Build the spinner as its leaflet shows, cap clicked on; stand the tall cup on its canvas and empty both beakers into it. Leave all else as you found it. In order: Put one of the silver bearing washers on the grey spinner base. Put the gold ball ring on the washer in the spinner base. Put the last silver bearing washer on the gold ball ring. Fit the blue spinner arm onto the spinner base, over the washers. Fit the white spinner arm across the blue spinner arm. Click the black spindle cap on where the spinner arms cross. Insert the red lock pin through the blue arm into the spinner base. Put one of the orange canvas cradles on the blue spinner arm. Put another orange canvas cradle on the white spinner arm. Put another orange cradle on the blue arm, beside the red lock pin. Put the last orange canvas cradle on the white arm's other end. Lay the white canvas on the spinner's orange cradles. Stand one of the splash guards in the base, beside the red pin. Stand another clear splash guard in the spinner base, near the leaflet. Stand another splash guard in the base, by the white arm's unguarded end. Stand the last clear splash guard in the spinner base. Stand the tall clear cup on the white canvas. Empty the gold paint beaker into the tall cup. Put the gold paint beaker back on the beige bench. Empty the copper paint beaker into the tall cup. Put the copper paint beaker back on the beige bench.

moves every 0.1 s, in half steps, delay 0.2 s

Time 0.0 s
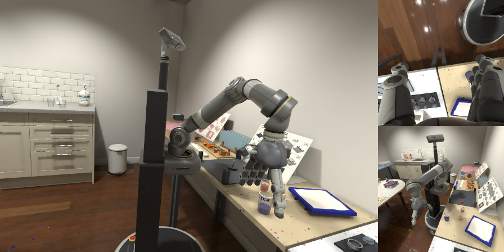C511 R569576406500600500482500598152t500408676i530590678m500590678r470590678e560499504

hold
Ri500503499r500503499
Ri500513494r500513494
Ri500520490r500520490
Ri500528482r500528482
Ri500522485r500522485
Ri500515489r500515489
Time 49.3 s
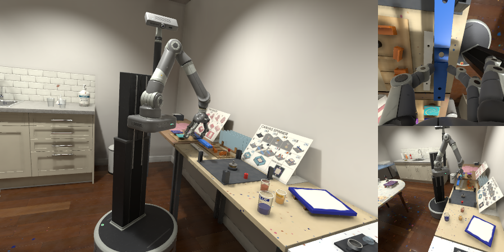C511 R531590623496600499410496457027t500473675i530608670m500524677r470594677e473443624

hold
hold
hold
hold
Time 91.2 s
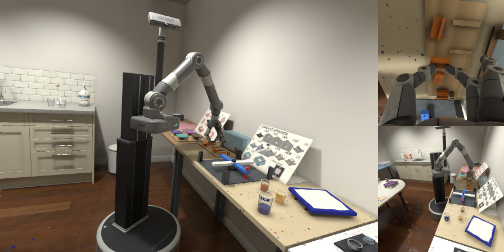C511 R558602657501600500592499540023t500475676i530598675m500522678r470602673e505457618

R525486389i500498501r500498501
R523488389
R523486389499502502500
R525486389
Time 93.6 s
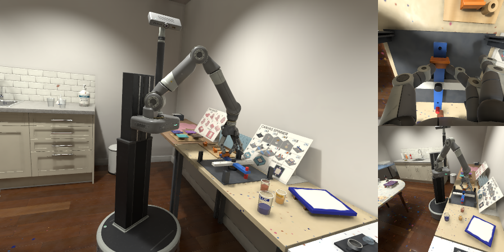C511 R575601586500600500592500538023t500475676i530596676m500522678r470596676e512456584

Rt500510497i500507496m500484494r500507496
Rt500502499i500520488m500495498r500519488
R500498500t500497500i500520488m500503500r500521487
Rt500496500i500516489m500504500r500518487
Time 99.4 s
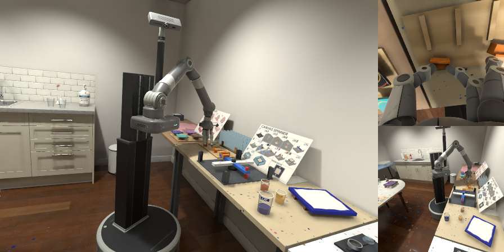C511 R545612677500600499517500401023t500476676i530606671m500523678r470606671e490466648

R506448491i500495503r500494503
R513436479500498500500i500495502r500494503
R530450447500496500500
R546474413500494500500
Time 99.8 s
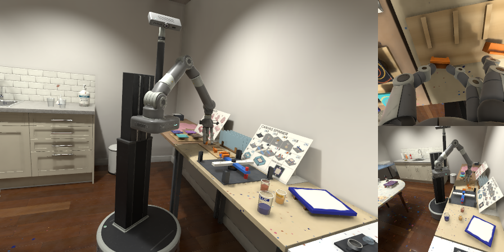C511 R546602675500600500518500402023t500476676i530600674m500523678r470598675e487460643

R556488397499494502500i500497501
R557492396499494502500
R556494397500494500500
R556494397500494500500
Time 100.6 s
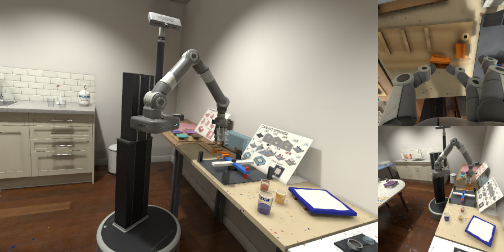C511 R568597635499600500527500404023t500476676i530595676m500523678r470595676e502456622

R556494397500494500500e537512461
R557494396500494500500
R557494396500494500500
R556494397500494500500
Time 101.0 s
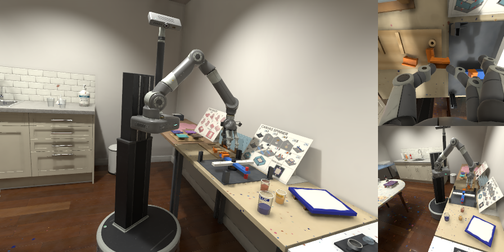C511 R581595612499600500532500405023t500476676i530595676m500523678r470595676e510459613

R558494398499494497500
R556494397499494497500
R552492402501494498500
R545496415500494500500
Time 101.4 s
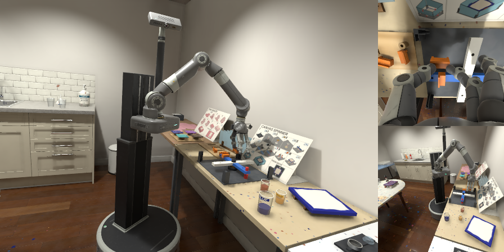C511 R594594589500600500537500407023t500476676i530595676m500523678r470595676e519464602

R533506440
R519514469
R507512488
hold
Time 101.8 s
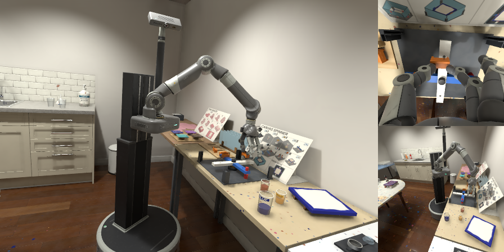C511 R603594573499600500540500408023t500476676i530595676m500523678r470595676e525469595

hold
hold
hold
R501512498
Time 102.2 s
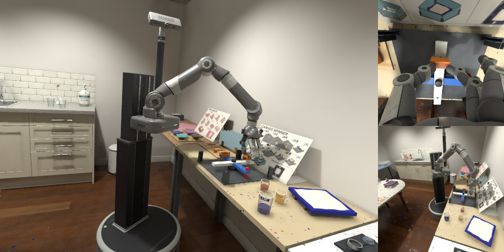C511 R603595572500600500540500408023t500476676i530595676m500523678r470595676e525469595

R503524499500502500500
R502524501
R500516500
R498514499
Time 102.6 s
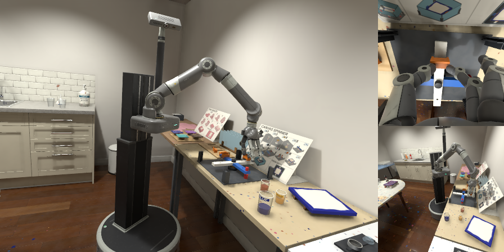C511 R604599572499600500539500408023t500476676i530595676m500523678r470595676e527472594

R500514500
hold
R500502500m500478491
Rt500510496i500508497m500483493r500507496
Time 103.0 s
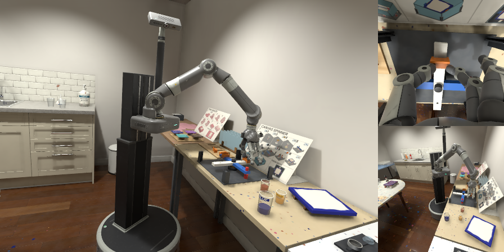C511 R604602572499600500539500408023t500476676i530595676m500523678r470595676e528473594

R498498499t500502499i500517491m500495498r500517491
R500498500t500497500i500522487m500503500r500521487
Rt500496500i500517489m500504500r500519487
Rt500496500i500514489m500505500r500514490
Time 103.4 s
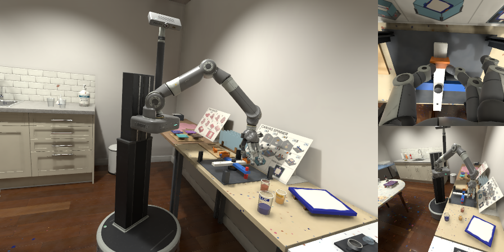C511 R604602572500600500539500408024t500475676i530610669m500522678r470609669e528473594

Ri500509492m500503500r500510492
Rt500499500m500501500
hold
Ri500503497
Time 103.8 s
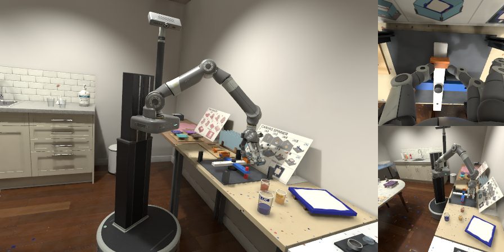C511 R604602572500600500539500408032t500472676i530620661m500527678r470623658e528473594

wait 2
R500476500i500503497
R495454507500496500500
R482460534500472500500i500503497
R470480565500446500500i500506494
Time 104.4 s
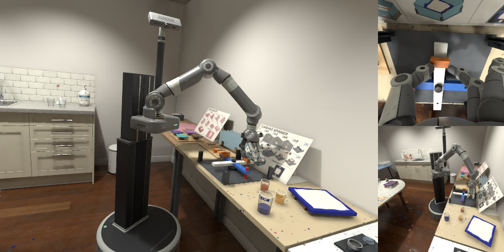C511 R603597573500600500540500408032t500471676i530618662m500527678r470624657e526470595

R461494586500430500500
R456498594499424502500i500507494
R453500595499422502500
R455500596500422500500i500503497
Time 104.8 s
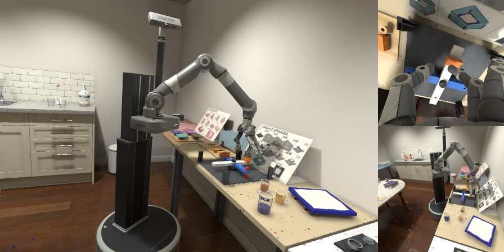C511 R596594587500600500574500432032t500471676i530619662m500527678r470624657e519462598

R456500594502422501500i500503497
R454500594501422503500
R454502594499424502500i500505496
R457506592500428500500
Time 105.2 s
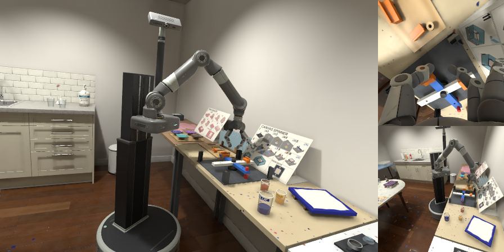C511 R586594608501600500599499487032t500471676i530621660m500527678r470624657e513458601

R465526577500440500500i500503497
R475546552501456503500
R487552527501476503500
R496542509
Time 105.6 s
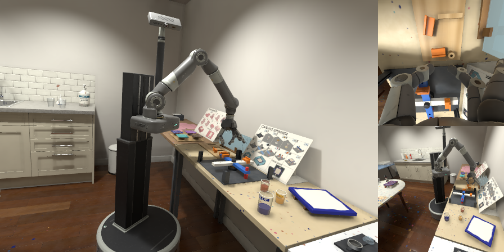C511 R578598626501600499593500536032t500471676i530625657m500527678r470624657e513459605

R497524501
hold
hold
hold
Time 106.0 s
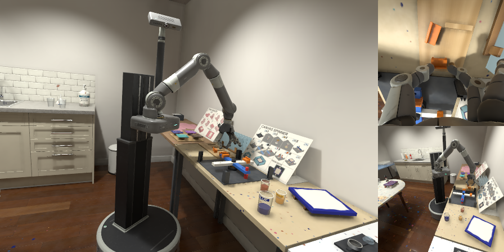C511 R576606629500600500590500543032t500471676i530625657m500527678r470624657e516462606

hold
R498512499
R498524499501498498500
R498524499
R498516499
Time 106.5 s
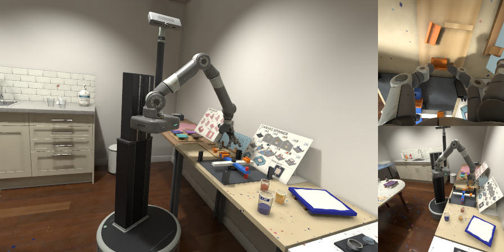C511 R576608629500600500590500543032t500471676i530625657m500527678r470624657e517463606

R498514499
R500512500
R500508500
hold
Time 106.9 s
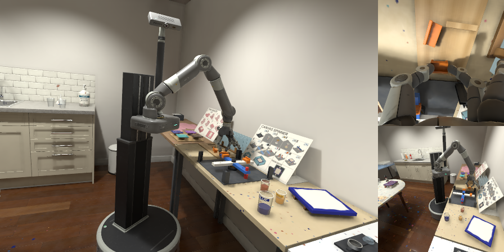C511 R576611629501600500590500543032t500471676i530625657m500527678r470624657e519465607

Rt500504500m500496500
Rt500505500m500495500
Rm500495500
Rt500505500m500495500
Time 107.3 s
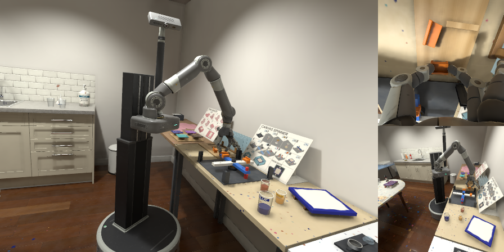C511 R576612629500600500590500543027t500474676i530625657m500524678r470624657e519465607

Rt500502500m500496499
Rt500508498i500495505m500488496r500495504
Rt500513495i500493506m500480492r500493506
Rt500515494i500493506m500477490r500493506
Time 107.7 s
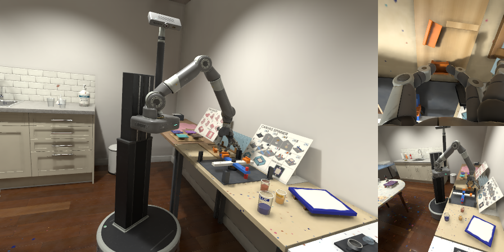C511 R576612629501600500590499543024t500475676i530624657m500522678r470624658e519465607

Ri500492506r500492506
Ri500492506m500477491r500492506
Ri500492506r500492506
Ri500492505r500492505
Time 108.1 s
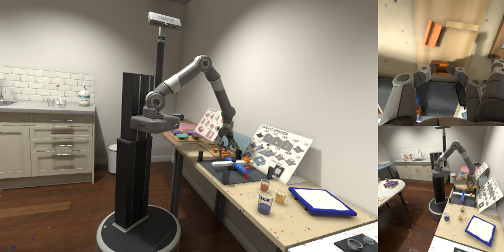C511 R576612629501600500590499543023t500476676i530615665m500522678r470614665e519465607

Ri500492505r500492505
R501500498i500492505r500492505
R501486498i500492505r500492504
R500468500
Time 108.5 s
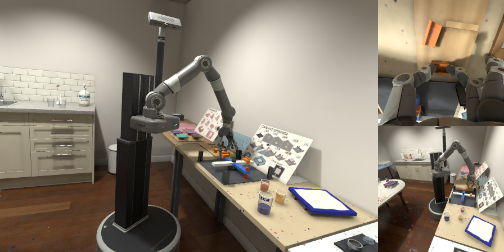C511 R576612629501600500590499543023t500476676i530605671m500522678r470605672e519465607

R498440499e468468498
R500420496i500499500r500496502
R506410470
R512416438
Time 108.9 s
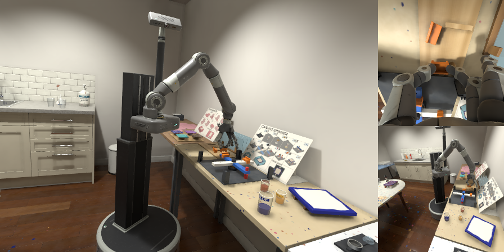C511 R576600628501600500590499543023t500476676i530599675m500522678r470598675e512458605

R518444406499502502500i500498501r500498501
R521474388
R522492380499502502500i500496501
R523498378
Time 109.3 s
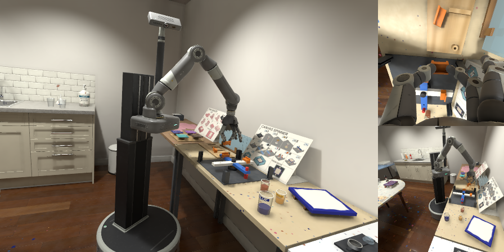C511 R580587610501600500590499543023t500476676i530598675m500522679r470595676e507452595

R521500377500504500500
R520500379
R522500380
R520500379500502500500
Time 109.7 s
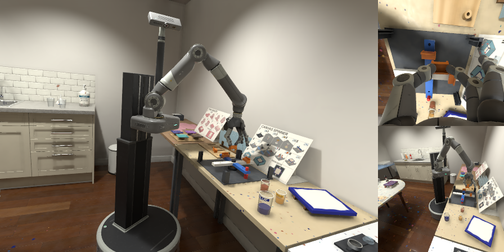C511 R585587580500600500591499541023t500476676i530595676m500522679r470595676e509453584

R522500380
R522502382498502499500
R520512390498502499500
R516526407
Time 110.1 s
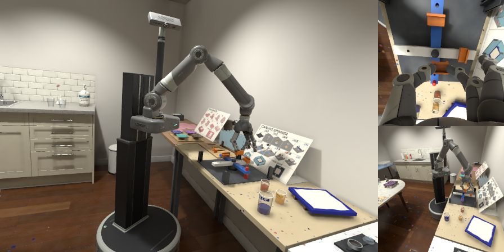C511 R590587557500600500592499540023t500476676i530595676m500522679r470595676e513458572

R510538444498502499500
R504540480
R501524498
R499508502
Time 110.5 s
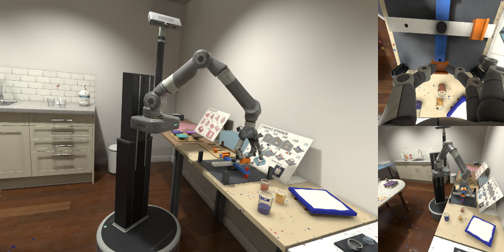C511 R592594543500600500592500539023t500476676i530595676m500522679r470595676e518464566

hold
hold
hold
R499510502
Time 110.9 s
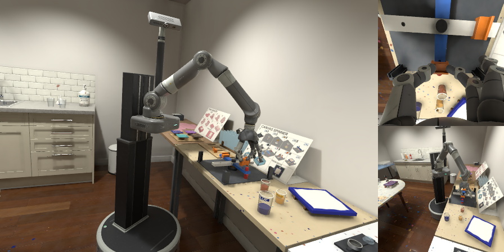C511 R592596544501600500592500539023t500476676i530595676m500522679r470595676e518464566

R499522504
R498524506
R499518502
R498514499
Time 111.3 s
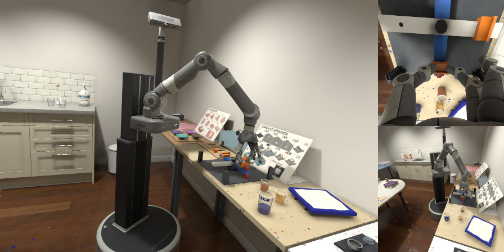C511 R592600544501600499592500539023t500476676i530595676m500522679r470595676e519466565

R498512499
R499510502502500501500
Rt500513495i500500501m500477490
R499508502t500509497i500507497m500483493r500507496
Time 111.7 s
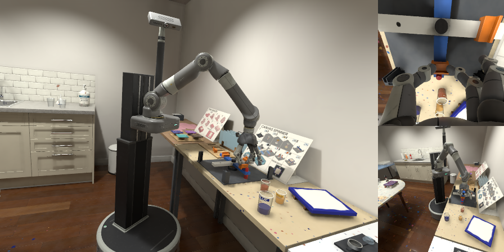C511 R592601544500600500592500539023t500476675i530595676m500523679r470595676e520467565

Rt500501499i500516491m500494497r500517491
Rt500496500i500517490m500502499r500528482
Rt500495501i500516490m500503500
Rt500495501i500514490m500504500r500514489
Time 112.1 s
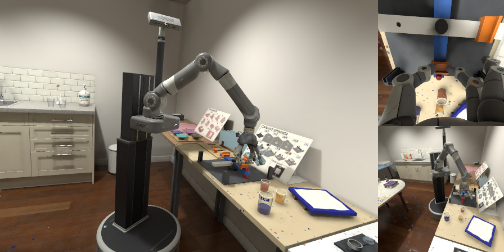C511 R592601544500600500592500539024t500475675i530611668m500523678r470616664e520467565

Rt500495501i500512491m500504500
Rt500494502m500503500r500502498
hold
Rt500497501
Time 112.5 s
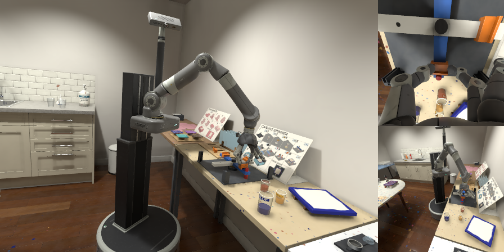C511 R592601544500600500592500539033t500471676i530624657m500527678r470623658e520467565

Rt500504499i500499501m500495499r500500499
Rt500508498i500495504m500490497r500497502
Rt500510497i500491508m500486496r500494505
Rt500507498m500491497r500493505
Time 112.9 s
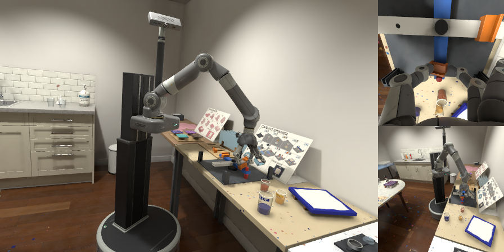C511 R592602544500600500592500539028t500473675i530623658m500524677r470619662e521467565

Rt500496501i500505496m500506502r500510491
Rm500509503r500512490
R498484499m500510503r500514488
R499458502500502500500t500496501m500504501
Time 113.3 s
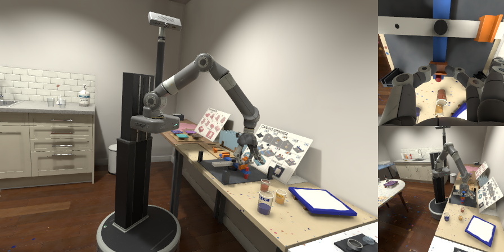C511 R592602544500600500592500539025t500475675i530622660m500523677r470618663e521467565

R492456531500518500500m500499500r500503497
R478474575500540500500m500498500e483468560
R472492607500554500500
R470498617500562500500
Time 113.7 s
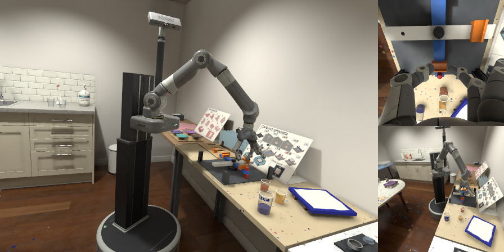C511 R590594552501600501597499524031t500472676i530623658m500526678r470622660e517461571

R468500617499564502500
R468500617499564502500
R470500617500562500500
R468500617500564500500
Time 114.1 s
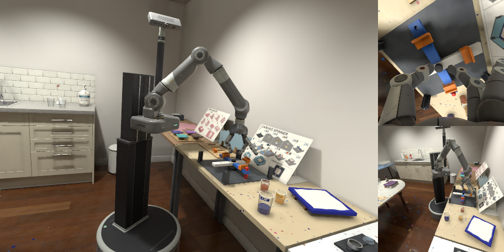C511 R583594578500600500597499476031t500472676i530623658m500526678r470621660e513456589

R468500617500564500500
R468500618502564501500
R468500618502562501500
R470500617500562500500
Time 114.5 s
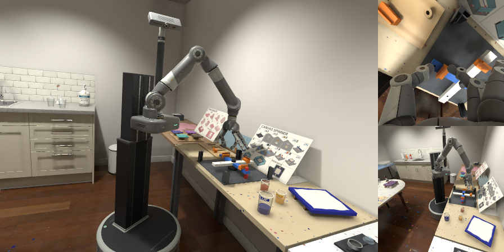C511 R576594604500600500574500433031t500472676i530623658m500526678r470621660e507454605

R470500617500564500500
R468500617500564500500
R471516605500556500500
R477538584502544501500
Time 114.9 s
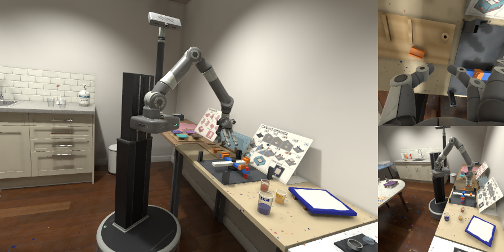C511 R569594629500600499534499406031t500472676i530623658m500526678r470621660e500454621

R487550553502530501500
R495550524
R498536506501502498500
hold
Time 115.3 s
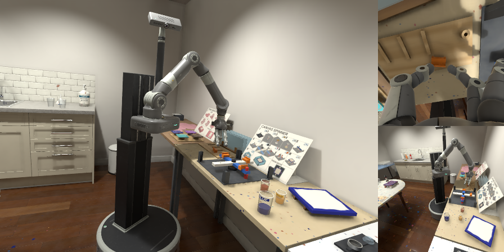C511 R565605642500600499511499401031t500472676i530623658m500526678r470621660e501460631

hold
hold
hold
R500502500
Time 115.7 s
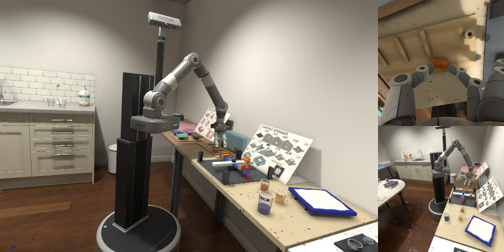C511 R565606642500600500511500401031t500472676i530623658m500526678r470621660e502461631

R498514499
R497524497
R497522497501500503500
R498516499
R499514502500500500500
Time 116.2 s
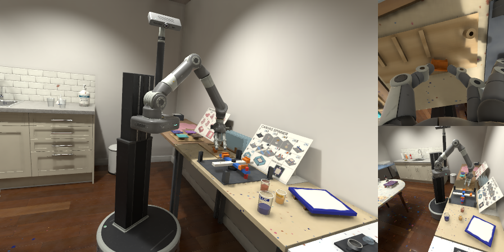C511 R565609642500600500511500401031t500472676i530623658m500526678r470621660e504463632

R500514500
R500508500
hold
hold
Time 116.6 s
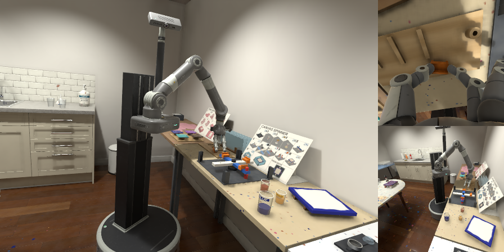C511 R565612642499600500511500401031t500472675i530623658m500526678r470621660e505465632

Rt500503501m500495500
Rt500504501m500494500
Rt500504500
Rt500506500m500495500
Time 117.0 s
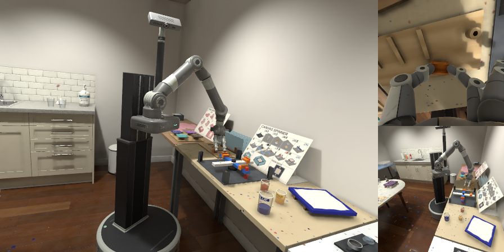C511 R565612642500600500512500401027t500473676i530623658m500523679r470621660e505465632

Rt500503499i500501499m500495498
Rt500509497i500498501m500487495r500500499
Rt500513495i500494505m500479492r500496503
Rt500515494i500492507m500477490r500493505
Ri500493505r500494505
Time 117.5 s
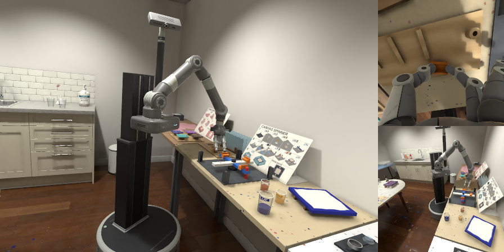C511 R565612642500600500511500401023t500475676i530620661m500521678r470619662e505465632

Ri500494504r500496503
Ri500495503
Ri500493504r500498501
Ri500492505
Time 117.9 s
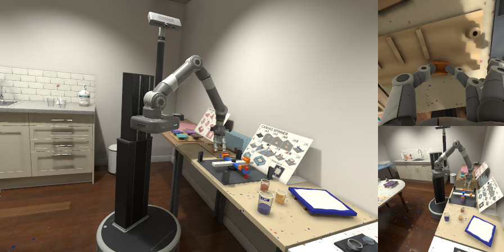C511 R565612642500600500511500401023t500475676i530610668m500521678r470610669e505465632

R498500499i500492504
R498488499i500493503r500496502
R500468500i500495502r500495503
R500442500i500494502r500495503
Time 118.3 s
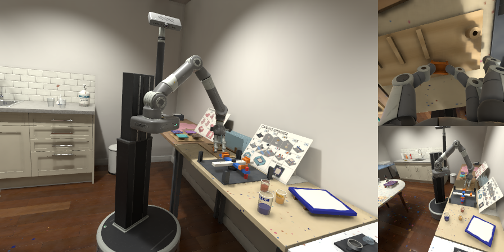C511 R565611642499600500511500401023t500475676i530600674m500521678r470607670e505464632

R499424493r500495503
R500420463500496500500
R498428430500494500500
R497456400499492502500e484466448
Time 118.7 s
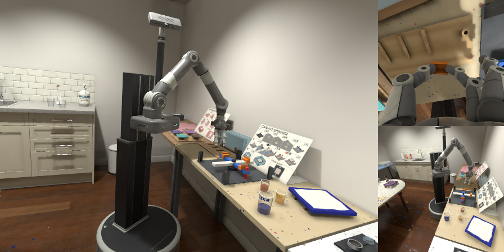C511 R565596639500600500513500401023t500475676i530595676m500521678r470601674e497455627

R496482386499490502500e498478450
R496496382499488502500e508484447
R494500379500488500500e510488448
R494500379500490500500
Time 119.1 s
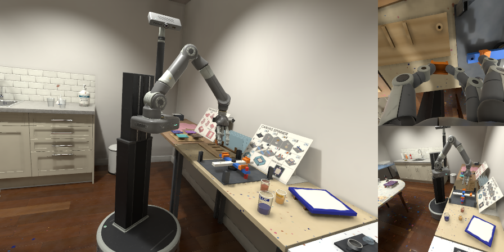C511 R564590612500600500521500402023t500475676i530595676m500521678r470601674e496449615

R494500379499490502500
R496498380499490502500
R496500380498490499500
R494500381498490499500
